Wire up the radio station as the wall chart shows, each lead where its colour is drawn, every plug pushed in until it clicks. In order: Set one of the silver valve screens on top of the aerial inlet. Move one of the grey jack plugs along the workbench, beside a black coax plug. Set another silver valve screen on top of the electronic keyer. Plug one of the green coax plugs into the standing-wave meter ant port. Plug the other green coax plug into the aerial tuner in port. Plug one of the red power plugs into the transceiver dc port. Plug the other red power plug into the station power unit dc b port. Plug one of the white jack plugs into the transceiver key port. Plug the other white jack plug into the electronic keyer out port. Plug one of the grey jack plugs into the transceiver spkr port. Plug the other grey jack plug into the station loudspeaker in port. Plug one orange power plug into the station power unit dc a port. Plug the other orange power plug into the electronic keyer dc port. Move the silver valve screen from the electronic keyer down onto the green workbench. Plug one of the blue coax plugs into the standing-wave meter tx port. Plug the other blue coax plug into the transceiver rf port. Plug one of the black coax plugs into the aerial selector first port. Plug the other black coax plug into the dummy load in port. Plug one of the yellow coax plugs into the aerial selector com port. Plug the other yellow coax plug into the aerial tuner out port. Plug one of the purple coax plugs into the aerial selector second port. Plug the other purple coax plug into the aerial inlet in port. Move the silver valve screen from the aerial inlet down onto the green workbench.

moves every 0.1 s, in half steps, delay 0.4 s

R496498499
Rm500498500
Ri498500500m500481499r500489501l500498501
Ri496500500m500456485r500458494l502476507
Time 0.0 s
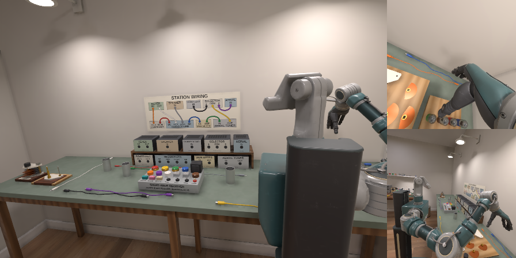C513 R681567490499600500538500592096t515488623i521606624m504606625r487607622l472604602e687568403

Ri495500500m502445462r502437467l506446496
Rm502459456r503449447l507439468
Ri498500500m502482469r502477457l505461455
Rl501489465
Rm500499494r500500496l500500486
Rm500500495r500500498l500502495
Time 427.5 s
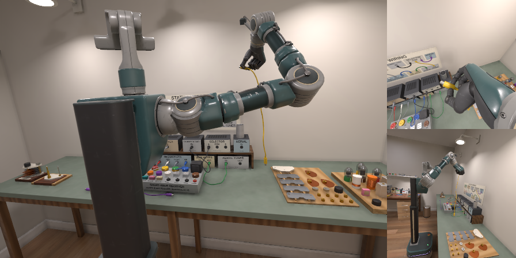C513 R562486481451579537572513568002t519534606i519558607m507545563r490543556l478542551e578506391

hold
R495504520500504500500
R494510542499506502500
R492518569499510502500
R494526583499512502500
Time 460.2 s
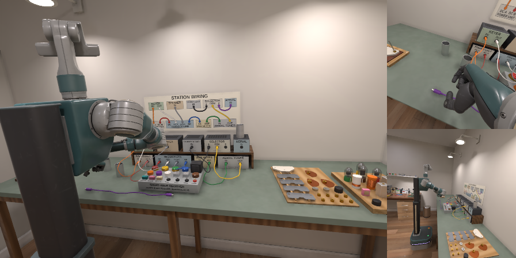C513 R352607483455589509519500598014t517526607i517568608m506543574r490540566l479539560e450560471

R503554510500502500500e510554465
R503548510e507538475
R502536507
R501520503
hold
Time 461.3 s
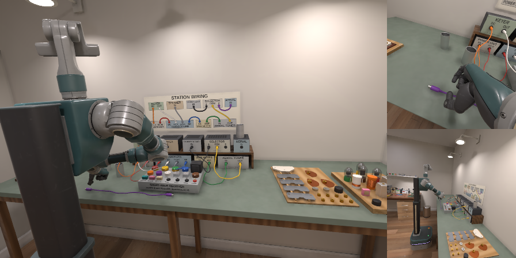C513 R353622486455589509520500598014t517526607i517568608m506543574r490540566l479539560e452573463

R471544505e469550451
R480540502e477540456
R489532500e487530466
R494524500e492520476
R498512499e496510488
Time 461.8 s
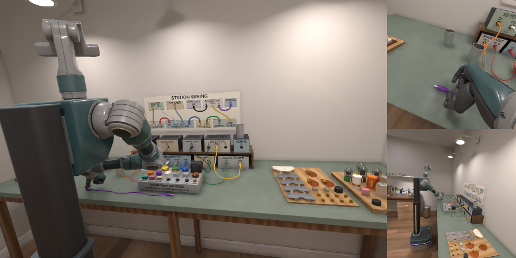C513 R346629488456589509521500598014t517526607i517568608m506543574r490540566l479539560e445582455

Re499504496
hold
hold
hold
R499502497t499499500
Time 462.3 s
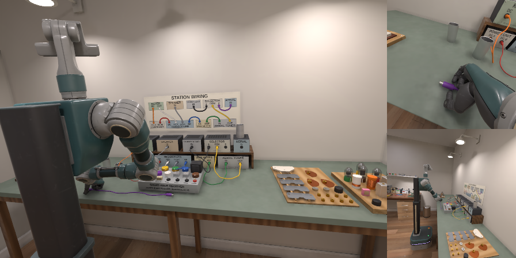C513 R343636488455589509521500598014t518527606i517568608m506543574r490540566l479539560e442589448

hold
Rt498499500
Rt499502501i500497500
Rt500504501i501495500
R501504498
R500504500t500503500i501495500
Rt499502500i500495500
R500502500t499502500i500495500
Rt499503500i500495500
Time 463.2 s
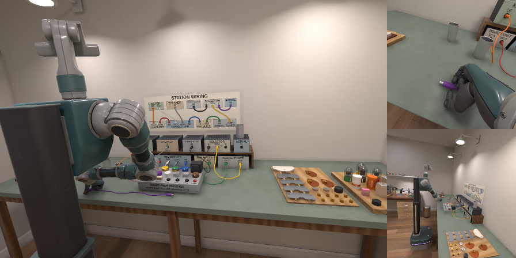C513 R343636488455589509521500598011t518528606i518565608m506543574r490540566l479539560e442589447

Rt499503500i500497500
Rt501508496i502491495m500500499r500500499l500501499
Rt502518490i504483488m500500497r500500497l500500497
Rt503524484i505477481l501500497
Rt502520488i504481486m500500497r500500497l501500497
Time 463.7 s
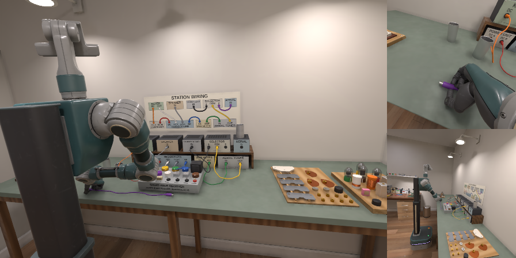C513 R343636488455589509521500598005t518531606i518559608m506543574r490540566l479539560e442589447

Rt501515492i503485490m500500497r500500497l501501497
Rt501510495i502488494m500500497
Rt501508496i502490495m500500497r500500497l500500498
R499496497m500500497l500500498
R499478497i501489494m500500497r499500497l500500498e499504496
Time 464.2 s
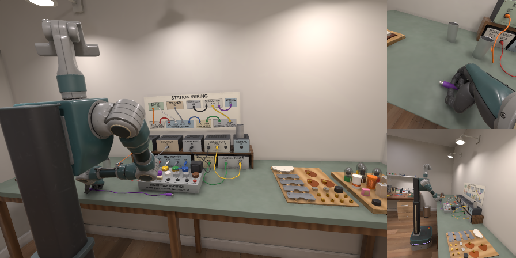C513 R343637488455589510521500598001t518534605i519557607m506543570r491540562l479539556e442589447

R501452498500502500500
R501428498498504499500i501489493m500501497r500501498l500501498
R501410498498506499500
R501396498498508499500e488478523
R503390497500510500500t501511494i503487492m500501499r499501499l500501499e484470533
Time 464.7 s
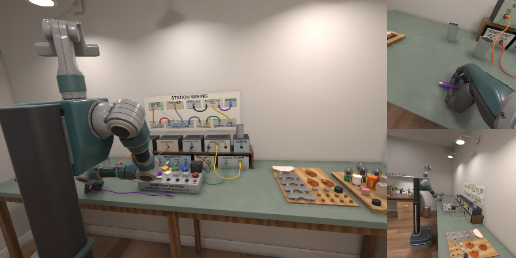C513 R343635488455589510521500598001t518534605i520558608m506543566r490540559l479540553e442590447

R506386496497510501500t501514492i503484490e488448553
R508388494497510501500t501516491i504482488r499502499e492426569
R514386496498510499500t502519489i505480486e494406578
R517386495498510499500t502521487i504478484e495396575
R518386496498510499500t502522486i505478483e499388568
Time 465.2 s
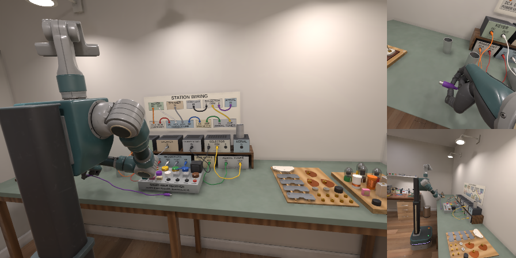C513 R344612488456589511527501596002t519534605i518558607m506545563r490541557l479541551e440586451

R521388495497510501500e502382560
R527390495497510501500e509378552
R532390494497510501500e515376541
R536392494499510502500e523374531
R541394493501510504500e531372521
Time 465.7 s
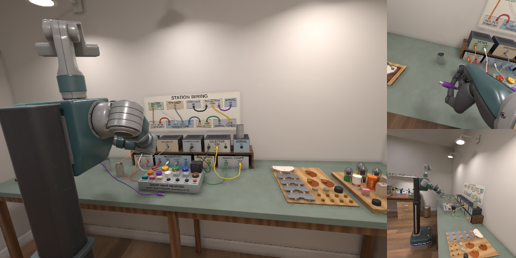C513 R348581487457589513535503593002t518535605i519557607m506545562r490543556l478542551e439557472

R545396493500510506500
R549396494500510506500
R553400493502510507500e565354489
R558404493504510508500e586312473
R567402492503510510500e590334455
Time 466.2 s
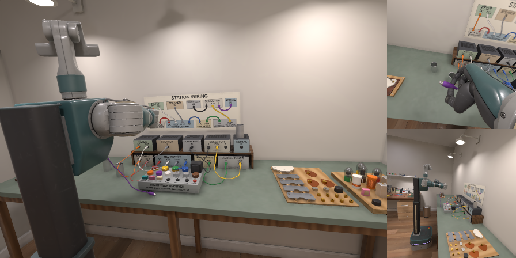C513 R356556486456588516543505590001t518535605i519558607m506545562r490543556l478542551e443531479

R567410490501510509500t503520487i505479484e589382447
R570410495501510509500e590390432
R572416494502510507500t502517490i504482488e586414431
R575418492502510507500t500513493i503485491m500501498r500501498l500501499e583452440
R579422494501510504500t500508496i502489494e579480451
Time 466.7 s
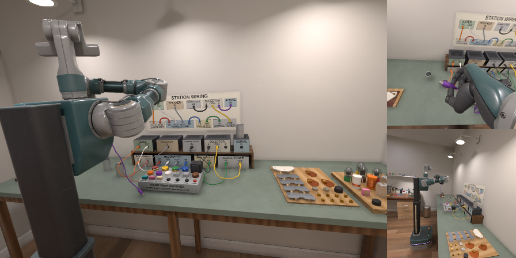C513 R370531485452585522550506586001t518535605i519558607m506545562r490543556l478542551e459498475

R582426495501510504500m500500499r500501499e575492455
R585430494501510504500m500499501r500500501l500500501e576484440
R586434492499510502500e577480427
R588434491499510502500e571490430
R590436491499510502500
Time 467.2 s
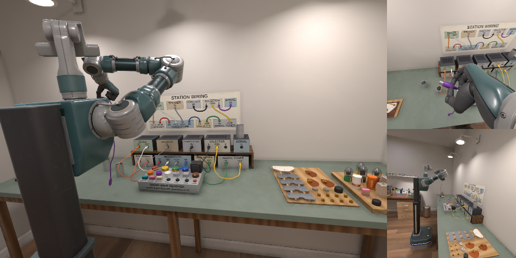C513 R392508484448581528558509581003t518534606i518558608m506546561r490543554l478543550e484480457

R589442495499508502500e562506437
R584450496497508501500e554502430
R574458494500508500500e545504439
R558468493500506500500
R541476498500506500500
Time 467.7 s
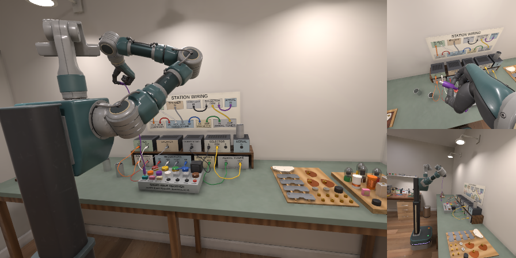C513 R413492483448579532564511576002t518534606i518558608m506545562r490543556l477543551e499478443

R522486499
hold
hold
hold
hold
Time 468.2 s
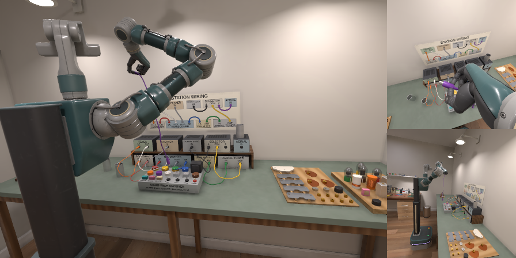C513 R431482483449579534568512572002t518534606i518558608m506545562r490543556l477543551e509479431

hold
R494500498
hold
hold
hold
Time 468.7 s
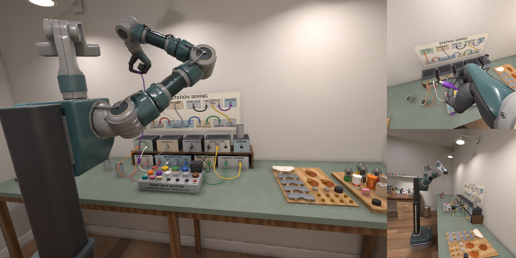C513 R432482483450579535569512572002t518534606i518558608m506545562r490543556l477543551e509479430

hold
hold
hold
hold
B500496500
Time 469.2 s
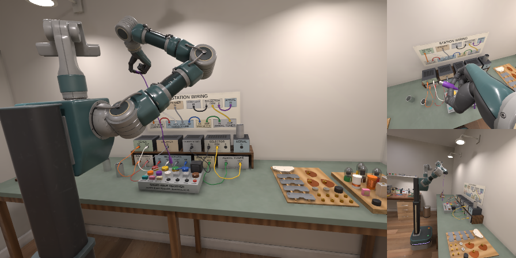C513 R432482483450579535569512572002t518534606i518558608m506545562r490543556l477543551e509479430

B501488500
R499498497 B502478500
B502470500
B502463500
B503457500
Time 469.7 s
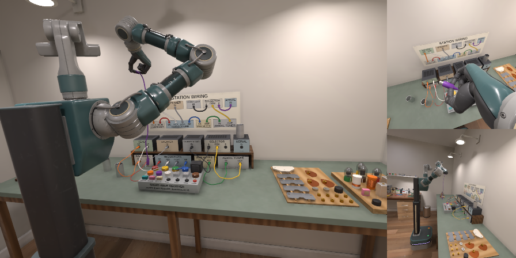C513 R432482483450579535569512572002t518534606i518558608m506545562r490543556l477543551e511479430

B504452500
B504449500
B503448500
B503448500
B503450500
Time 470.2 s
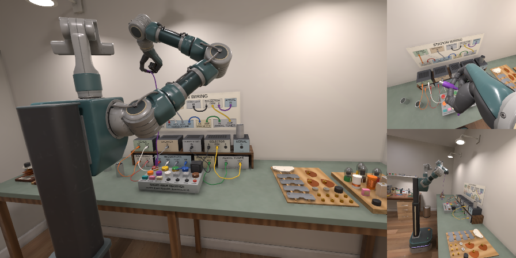C513 R448482481450579535569512572002t518534606i518558608m506545562r490543556l477543551e525479428

B504453500
B503458500
B503463500
B502471500
B501479500
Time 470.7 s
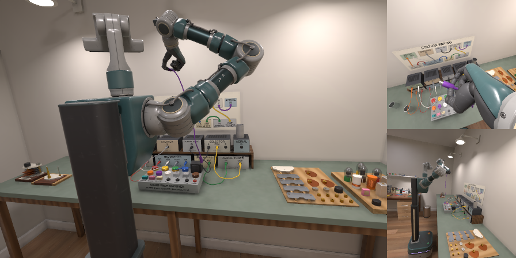C513 R474482478450579535569512572002t518534606i518558608m506545562r490543556l477543551e551479425

B500488500
hold
hold
hold
hold
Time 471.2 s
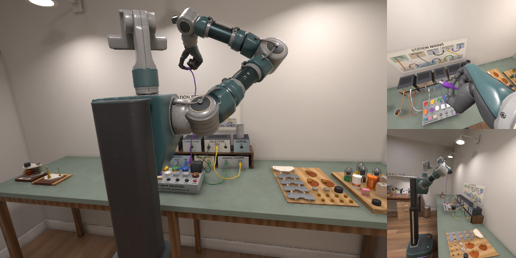C513 R492482476450579535569512572002t518534606i518558608m506545562r490543556l477543551e568479424

hold
hold
hold
hold
hold
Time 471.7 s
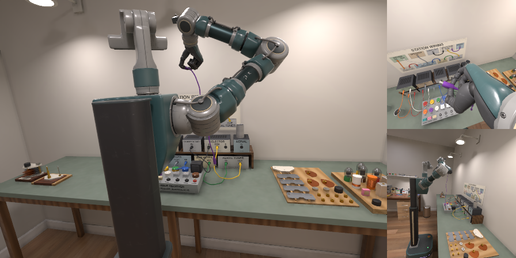C513 R492482476450579535569512572002t518534606i518558608m506545562r490543556l477543551e569479423

hold
hold
hold
hold
hold
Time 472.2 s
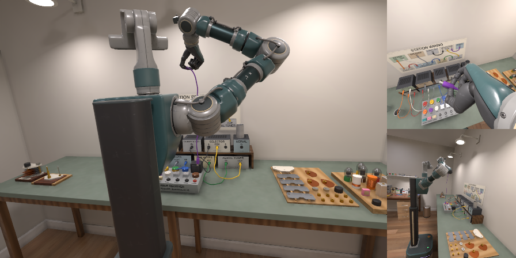C513 R492482476450579535569512572002t518534606i518558608m506545562r490543556l477543551e570479423

hold
R517504506500502500500
R541510517500504500500
R565514525499508502500
R578518532499510502500
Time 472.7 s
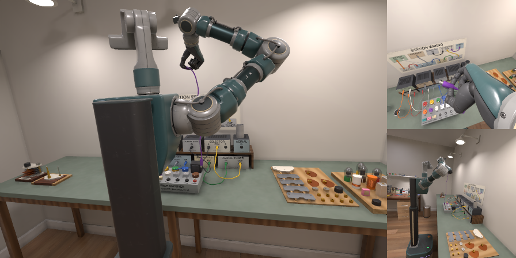C513 R493482476450579535569512572002t518534606i518558608m506545562r490543556l477543551e570479423

R589520538499512502500
R594524540499512502500
R596524540499512502500
R596524540499514502500e531540460
R596524540501514503500e525538464
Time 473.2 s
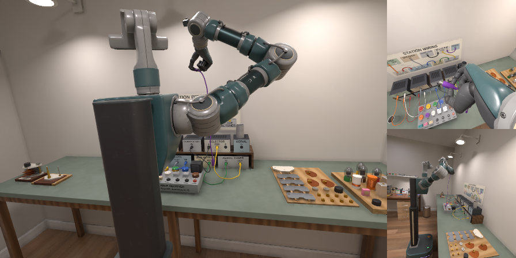C513 R505484481451579537572513568002t518534606i518558608m506545562r490543556l477543551e576486420

R597526538501514503500i502489493m500500501l501499500e521538469
R597528538499514504500e519538475
R596528540499516504500e516534478
R595530538501516503500e514530479
R595534538501516503500t500511494i503486491e511526481
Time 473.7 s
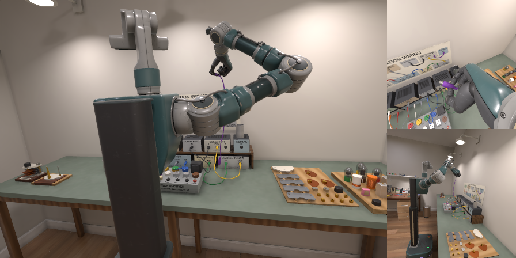C513 R530491492453578542579515560002t518534606i518558608m506545562r490543556l477543551e584497411

R594540535499516502500t501514492i504484489
R589548531499516502500t501516490i504482487
R574564524497516501500t502519489i505480486
R554576515496516501500t502521487i505479484
R513588498492516499500t502517490i504482487m500500499
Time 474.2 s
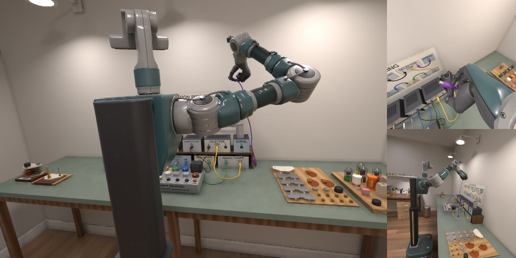C513 R556499503456576547585518550002t518534606i518558608m506545563r490543556l478542551e587505407

R476596483488516498500t501513493i503485490m500501498r500501499l500501499
R454596475488516498500t500508496i502489494
R446594472485516499500r500500499e501510496
R444596474485516501500m500499501
R445594476485514501500t501510495i503488492r500500501l501499501
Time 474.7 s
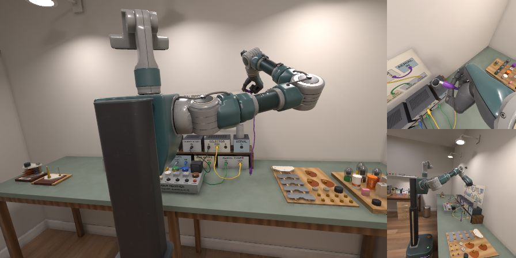C513 R573516508462578550591521537002t518535605i519557607m506545563r490543556l478542551e589511403

R448598479485514501500t501509495
R448598484487516502500i503489493
R450600486489518502500t501508496
R452600492490518503500i501489493
R455604497492518504500e487522544
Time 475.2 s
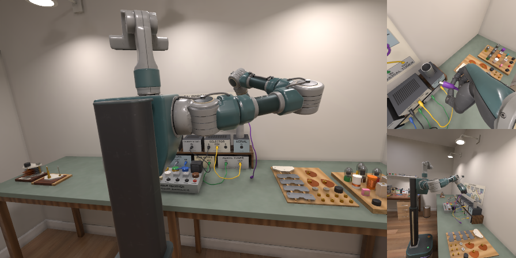C513 R559544501469584544595525520002t518534606i518558607m506545562r490544555l478542550e589516405

R458604506496518505500e486524546
R461602516499520504500e479532552
R465600526499520504500t502509495e476540557
R473596541501522504500e469536563
R480586557501522504500t503510494i500488493
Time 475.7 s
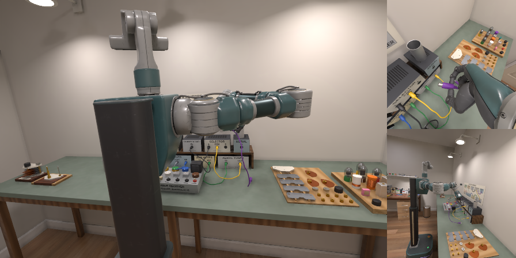C513 R549568499473587541596528504002t517534606i522557607m506545562r490544556l478542551e587521413

R490568564501520504500t503513492i500486491
R498548567501518504500t503516491i501484490m500500501
R505528559501512503500t503518489i503482487
R506514544502508501500t503520488i504480486
R502506524t503522485i505478484
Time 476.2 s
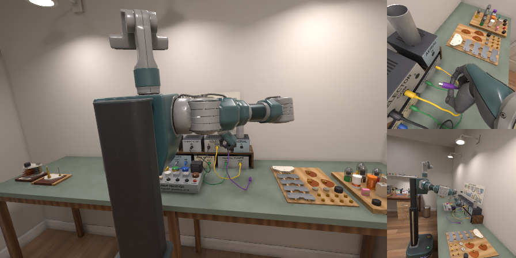C513 R541593508478587545594532486002t518534606i521558607m506545562r490544556l478542551e580529429

Rt502519489i504481488m500500499r500500499
Rt501514492i503485491m500501498r500500498l500501499
Rt501510495i502488494
Rt501508496i502490495
Ri502489494m500500501r499500500
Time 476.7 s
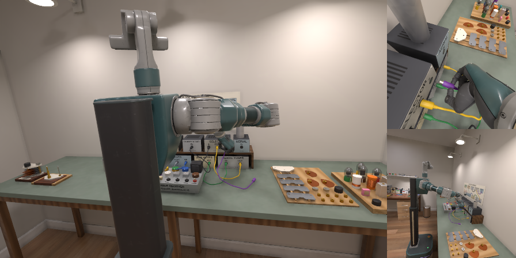C513 R542602522480586547591534476002t519535605i519557607m506545563r490544556l478542551e573534438

hold
hold
R499498497
Rt500509495m500499500r500500501l500499501
hold
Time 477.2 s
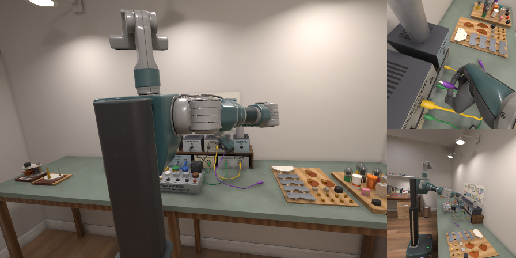C513 R542602522480586547591534476003t520534606i519558608m506546561r490544554l478543550e573534439

hold
hold
R497500508496492501500
R499500515490486503500
R500500519490486503500
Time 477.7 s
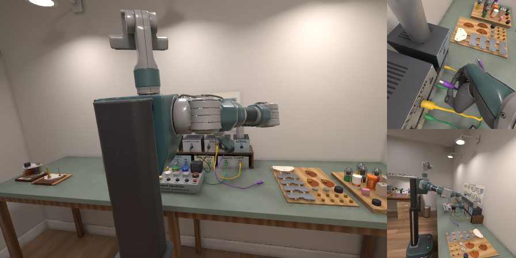C513 R542602522480586547591534476002t520534606i518558608m506545562r489543556l477542551e573534438

R499500515495490502500
R500498513498494499500
R501498509
R499498508
R497500508
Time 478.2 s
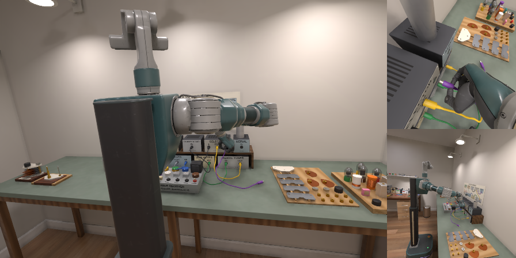C513 R543602525475588541592534482002t520534606i518558608m506545562r489543556l477542551e572534440

R497498508
R497498508
Rt500510495i503488492l501500500
R496498505t500513493i503485490
Rt501515492i504483489
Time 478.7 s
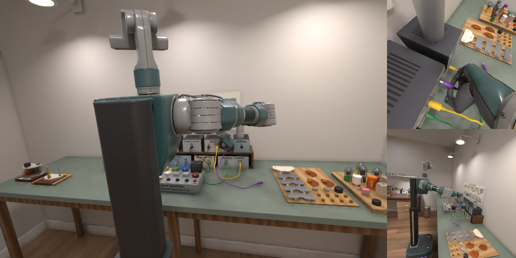C513 R543602527475588540593534483002t520534606i518558608m506545562r489543556l477542551e571534441

Rt501518490i504481487
Rt502520488i505479485
R497496503t503523485i506477482
R496496505
R497496509t503525484i506474481e495490507
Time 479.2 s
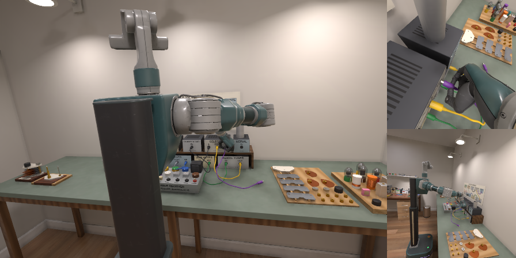C513 R543602528475588540592534483002t519534605i519558607m506545562r490543556l478542551e570534442

R498496512t503525484e492494512
R497494514
R497494516
R496494518
R495494520i507473479
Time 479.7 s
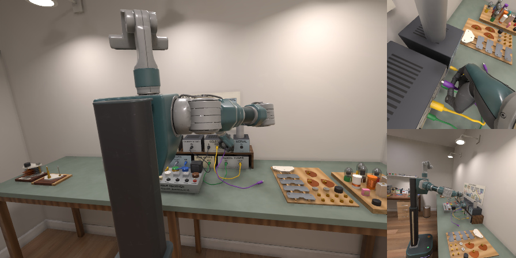C513 R543602528475588540592534483001t519535605i518558607m506545562r490543556l478542551e570534443

R495494520
hold
Rt504525483i506473480
hold
hold
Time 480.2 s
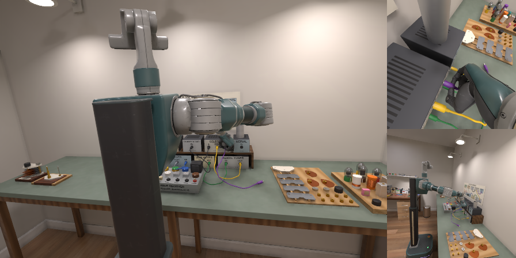C513 R543602530475588540592534482001t518536605i518558607m506545562r490543556l478542551e568534444

R495496507t502513493i503484492
R500498500t500499500i500499500
R498500499t500499500i500500499
R497500501t500498499i500501499
Rt500498500i500500499
Rt500497501i500501500
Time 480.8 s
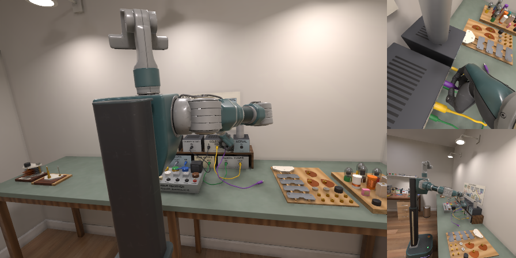C513 R543602530475588540592534482001t517536605i518559608m506545562r490543556l478542551e569534444

Rt500492502i499506500m500499504r500498503l500499503
Rt500494501i499507499m500498507r500499503
Ri499505500m500498508r500498506l501498506
Ri500501500m500500506r500499504l501499504
Ri500499500m500501505l500500503
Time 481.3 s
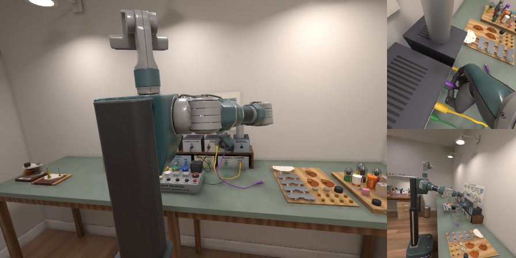C513 R543602531475588540593534483005t517533605i518562608m506545562r490543556l478542551e569534444

R501498496r500500502l500500502
Ri500499500m500500502r500500502
Rm500500501r500500502
Rm500500501r500500502l501500501
Rl501500501
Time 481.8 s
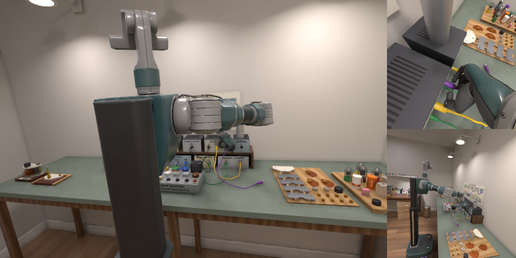C513 R543602530475588540593534483013t517527606i517567608m506543572r490541562l478540557e569534443

R508492490500504500500i500501500
R527478471501508498500r500499501
R551474452500514494500
R571484438500522489500e538484452
R578498434500526489500
R581506433500528489500
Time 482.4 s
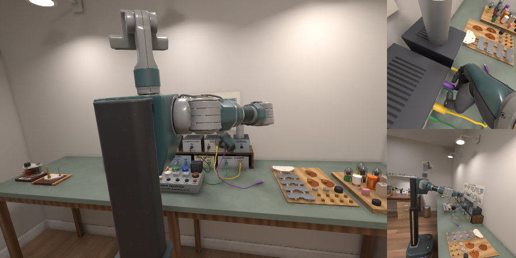C513 R544602530475588540592534483013t517527606i517567608m506543574r490541565l479540559e570533443

R581510433500528489500
R582510431498528487500
R582510431498528487500e522498457
R581510433498528489500e518498460
R581510433496528488500e518498460
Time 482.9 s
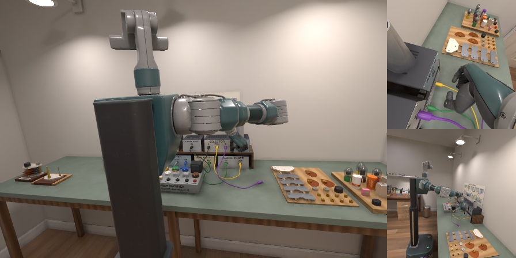C513 R563599515490589544590527466014t517527606i517568608m506544574r490540566l479540559e579531431

R581512433496528488500e517502457
R581510433496528488500e515502459
R581510433495528490500e512498466
R581510433495528490500
R581510433495528490500
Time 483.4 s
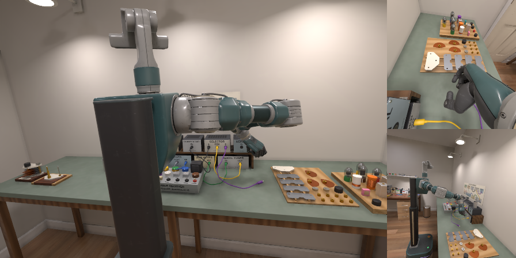C513 R585602498510590542581517444014t517527606i517568608m506544574r490540566l479540559e585531419

R580508435493528489500
R575508437493526491500
R564508446494522492500
R549506458496516494500
R531502473498510495500
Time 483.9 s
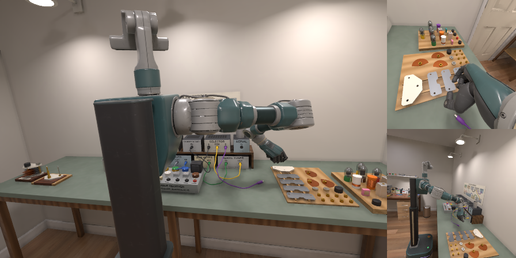C513 R610605480529590532564507423014t517527606i517568608m506544574r490540566l479540559e589531408

hold
hold
hold
hold
hold
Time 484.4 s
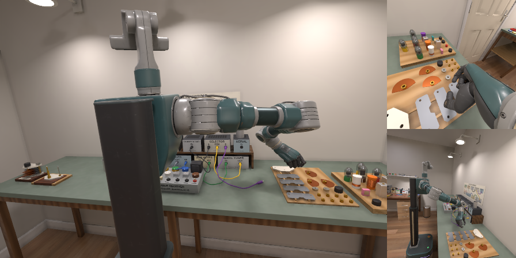C513 R623607469538589524552500415014t517527606i517568608m506544574r490540566l479540559e589532405

hold
R496498501
hold
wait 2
B500501500
B499508500
